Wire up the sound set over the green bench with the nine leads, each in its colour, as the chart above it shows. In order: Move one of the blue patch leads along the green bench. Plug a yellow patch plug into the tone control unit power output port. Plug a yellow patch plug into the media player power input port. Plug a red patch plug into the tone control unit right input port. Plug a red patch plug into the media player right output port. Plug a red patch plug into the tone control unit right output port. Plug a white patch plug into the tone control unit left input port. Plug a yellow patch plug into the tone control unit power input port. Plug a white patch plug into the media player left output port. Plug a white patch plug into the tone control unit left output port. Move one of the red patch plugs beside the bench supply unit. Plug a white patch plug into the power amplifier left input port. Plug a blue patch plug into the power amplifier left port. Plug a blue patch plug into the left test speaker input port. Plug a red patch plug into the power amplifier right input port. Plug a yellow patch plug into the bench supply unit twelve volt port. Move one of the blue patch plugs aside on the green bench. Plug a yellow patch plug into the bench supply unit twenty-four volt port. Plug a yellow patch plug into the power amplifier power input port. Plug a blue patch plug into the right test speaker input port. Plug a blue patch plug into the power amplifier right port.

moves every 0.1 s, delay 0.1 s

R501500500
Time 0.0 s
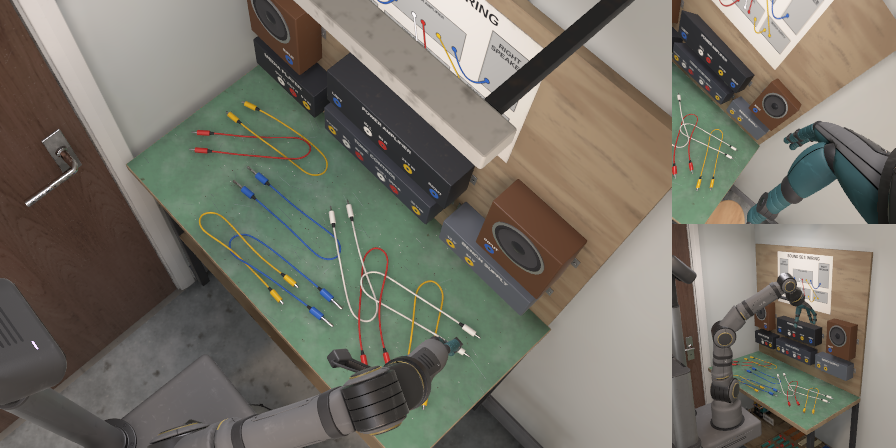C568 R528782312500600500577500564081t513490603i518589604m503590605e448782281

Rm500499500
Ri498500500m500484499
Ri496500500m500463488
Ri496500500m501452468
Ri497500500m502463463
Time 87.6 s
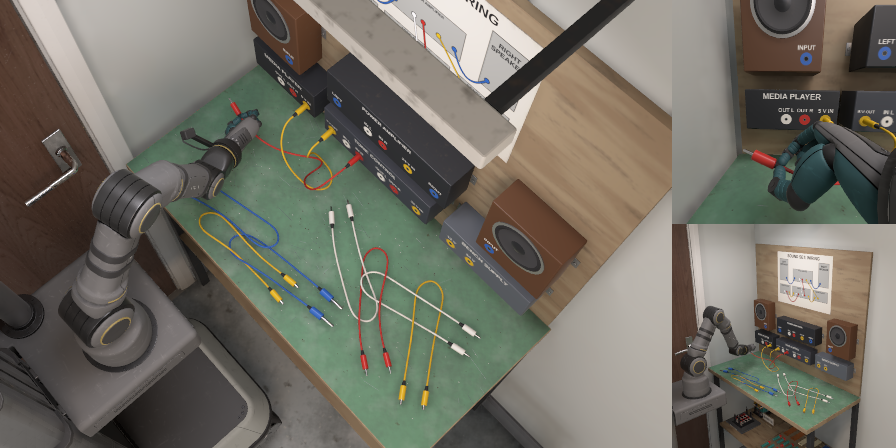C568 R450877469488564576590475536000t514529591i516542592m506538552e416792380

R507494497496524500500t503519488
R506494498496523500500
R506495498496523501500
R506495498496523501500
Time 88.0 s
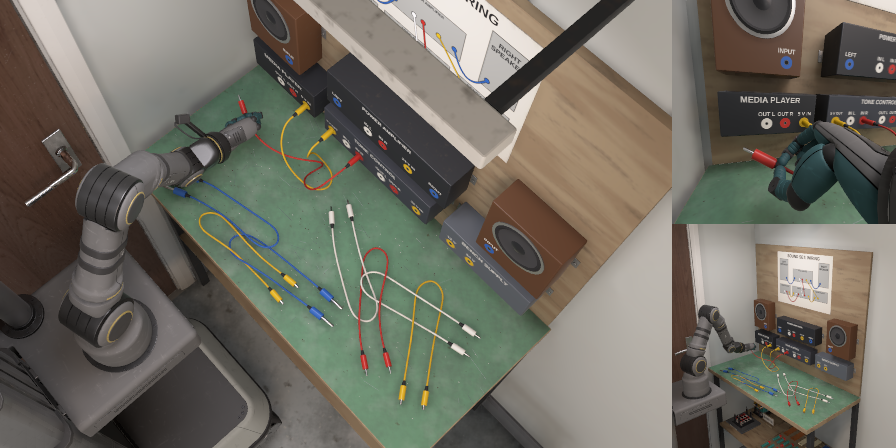C568 R453875467510566574596475510000t514529591i516541591m506538552e410791382

R506495497496524502500
R506495497496523503500
R506496497495523505500
R506496498495522507500
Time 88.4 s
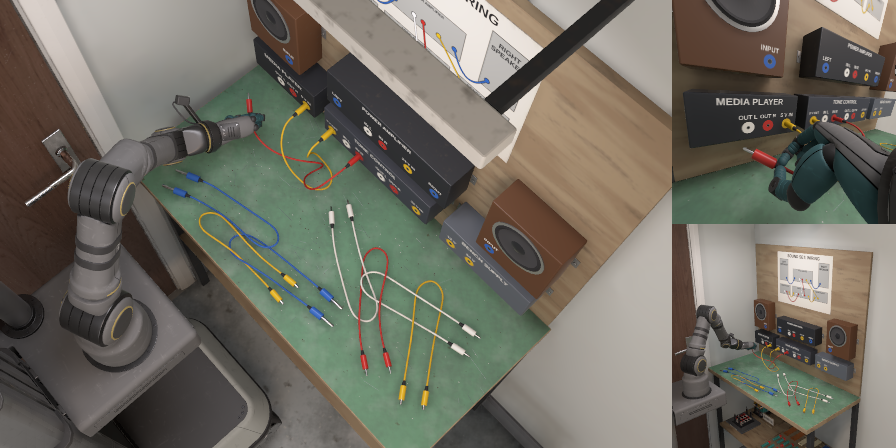C568 R456873466528570566596476484000t514529591i516541591m506538552e407791385

R505496498495521509500t503518489i504484487
R506496498495521510500t503514493i503487491
R506496498496521510500t502510496i502491494
R506497498496521510500t502510495
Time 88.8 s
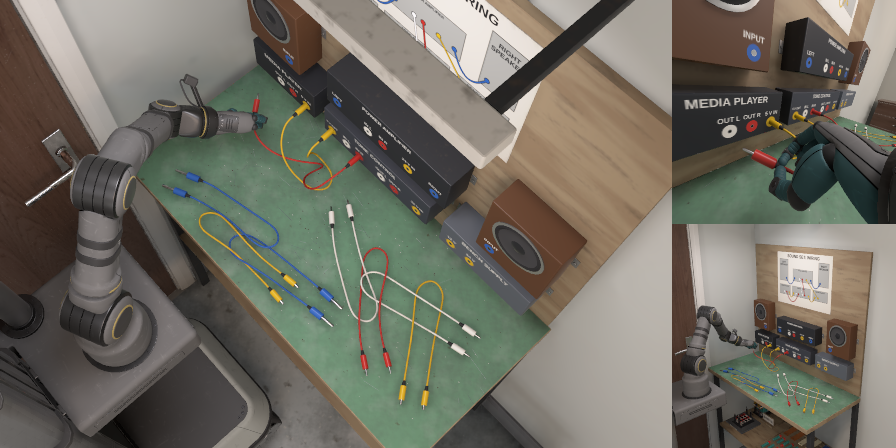C568 R458872465537577553590483461000t514529591i516541591m506538552e407793388

R506497498497521510500
R506497499498520511500
R506497499499519510500
R506497500500518509500
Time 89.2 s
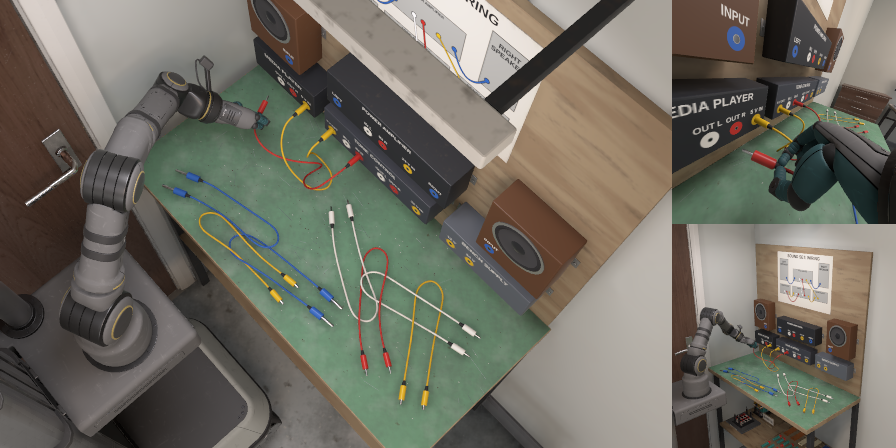C568 R460871464539583540579492439000t513529591i516541592m506538552e409797393

R508497501500515507500
R510498502501511506500
R512499504500506503500
R511500506
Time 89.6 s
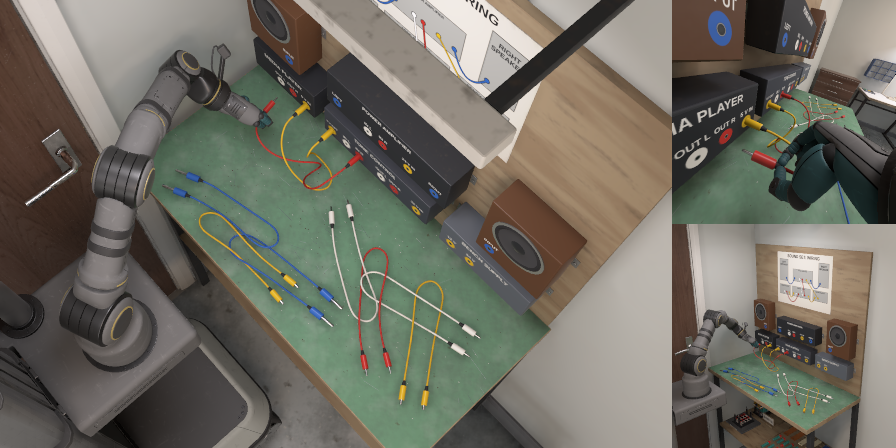C568 R462871465537587532566499425000t513529591i516541592m506538552e412802396

R509500506500501500500
R506500505
hold
R502499501
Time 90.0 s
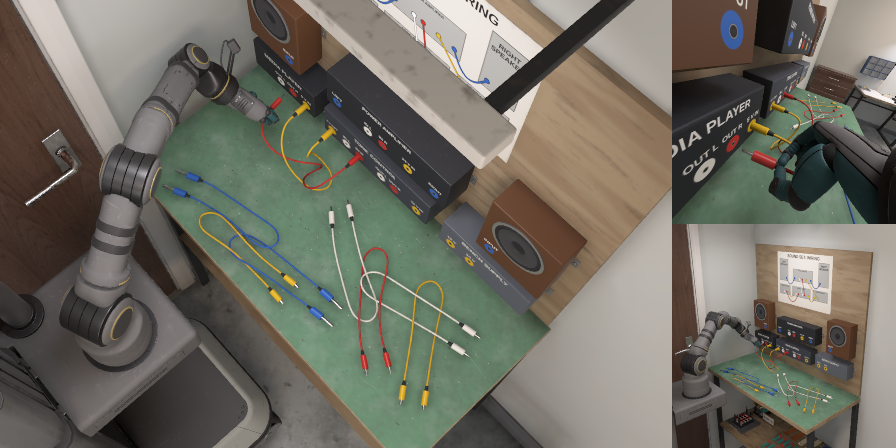C568 R465871467537588531564500423000t513529591i516541592m506538552e414805399

hold
hold
hold
R501500499502500502500
R502501499505501503500
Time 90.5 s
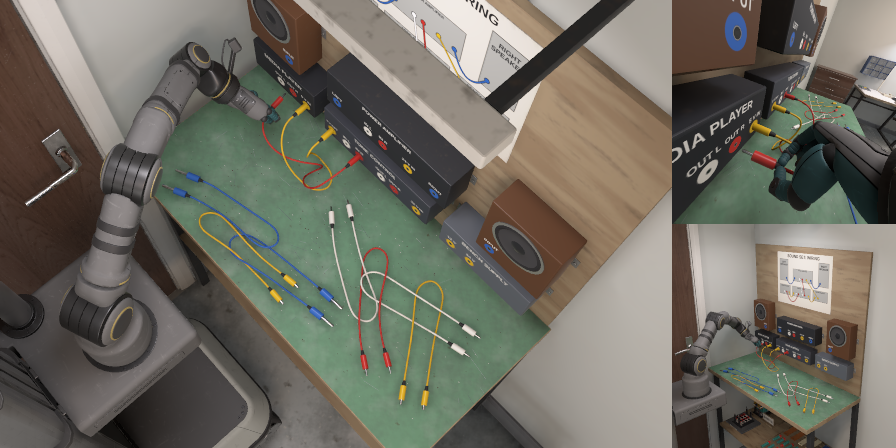C568 R466871467537587531564500423000t513529591i516541592m506538552e414805399

R502502500508502506500
R503502500509503507500
R503502500510503509500
R503502500510503509500
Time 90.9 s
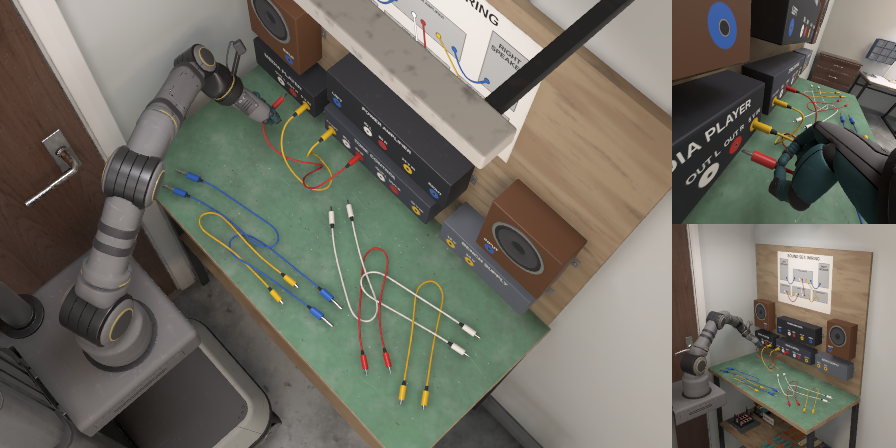C568 R466872468532587538562511422000t513529591i516541592m506538552e415804397

R502502500510503509500
R502502500508503507500
R502501500505502505500
R501500500503501504500
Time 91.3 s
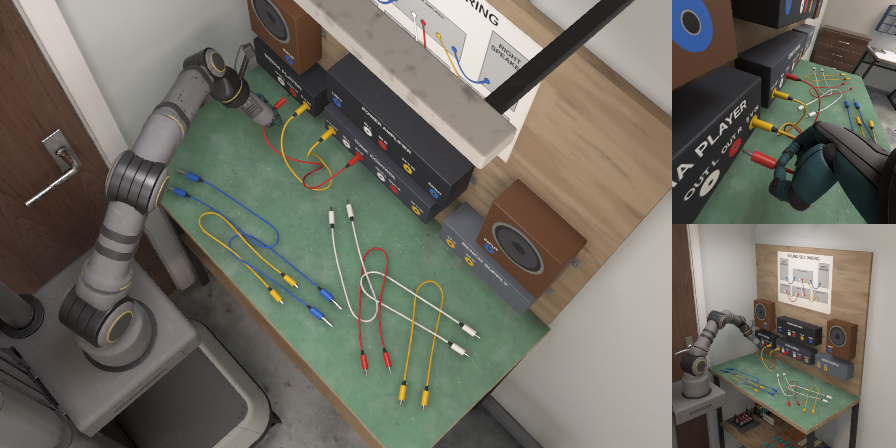C568 R467872468525585546557526422000t513529591i516541592m506538552e418802394

hold
R501500499
R501500499501500501500
hold
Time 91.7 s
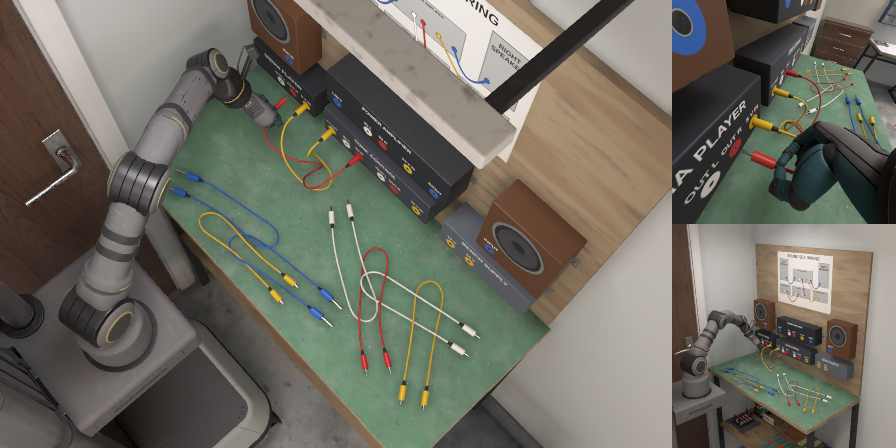C568 R467873468523585548556529422000t513529591i516541592m506538552e418802393

hold
hold
R502500502500501499500
R504500503501501499500
R505500504
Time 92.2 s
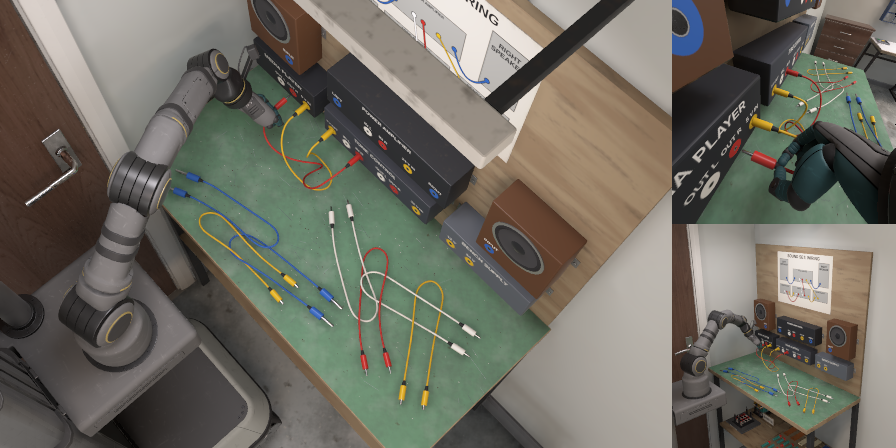C568 R467873468523584548556529422000t513529591i516541592m506538552e418802393

R505499503500501500500
R503498502498501502500
R502497502496500504500
R502496501495500506500
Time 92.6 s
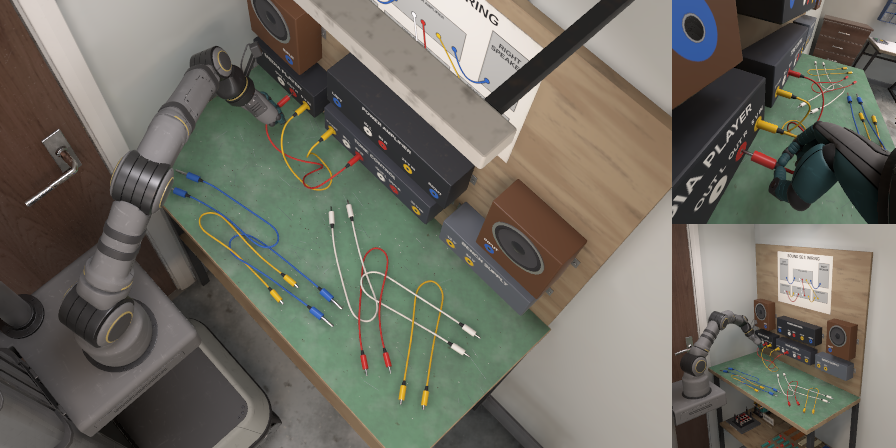C568 R468872470524585548555529422000t513529591i516541592m506538552e419804395

R502496501494500507500
R502496500495500506500
R502497500497499504500t502511494i502490492
R503498501500499500500t503513493i503488491
